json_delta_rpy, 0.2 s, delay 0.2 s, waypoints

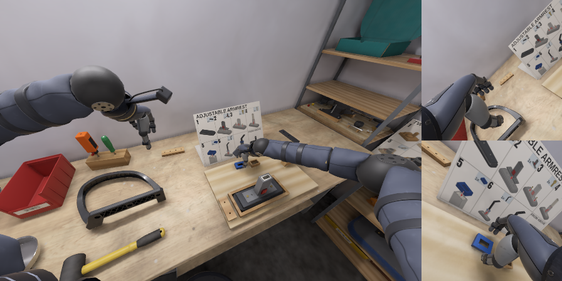R 650 -88 66, 0 0 -100, 93 37 0, 54, tips 15 12 124, 24 81 125, 6 82 125, -10 40 66, -21 39 59. L 451 248 360, 0 0 -100, -95 -31 0, 64, tips 15 -7 124, 21 -86 126, 4 -86 125, -13 -87 122, -28 -89 109. Base. Head 7 41. Camera 133 11 647, 75 10 -66, 13 -99 0

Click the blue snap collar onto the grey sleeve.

{"right": {"position": {"x": 0.3, "y": 0.6, "z": -28.8}, "grip": 0.57, "thumb": {"thumb_x": 0.1, "thumb_y": -0.2, "thumb_z": 0.0}, "index": {"index_x": 0.0, "index_y": 0.2, "index_z": 0.0}, "middle": {"middle_x": 0.0, "middle_y": 0.1, "middle_z": 0.0}, "ring": {"ring_x": -0.1, "ring_y": 0.1, "ring_z": -0.5}, "little": {"little_x": -0.6, "little_y": 0.0, "little_z": 0.0}}, "left": {"position": {"x": 0.2, "y": 0.1, "z": 0.8}, "thumb": {"thumb_x": 0.1, "thumb_y": -0.1, "thumb_z": 0.0}, "index": {"index_x": 0.0, "index_y": -0.9, "index_z": -0.1}, "middle": {"middle_x": 0.0, "middle_y": -0.2, "middle_z": 0.0}, "ring": {"ring_x": 0.0, "ring_y": -0.2, "ring_z": 0.0}, "little": {"little_x": 0.1, "little_y": 0.0, "little_z": 0.0}}}
